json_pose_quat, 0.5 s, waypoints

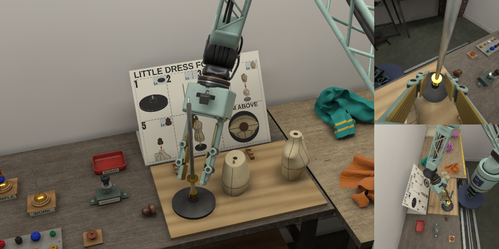R 628 42 120, -17 60 -78, 97 26 -1, 50. Camera -20 800 1009, 53 -61 -59, -77 -63 -4
{"arm": {"position": [0.628, 0.042, 0.120], "rotation": [0.265, -0.576, -0.747, -0.198], "gripper": 0.050}}

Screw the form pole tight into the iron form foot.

{"arm": {"position": [0.628, 0.042, 0.116], "rotation": [0.256, -0.581, -0.747, -0.196], "gripper": 0.000}}
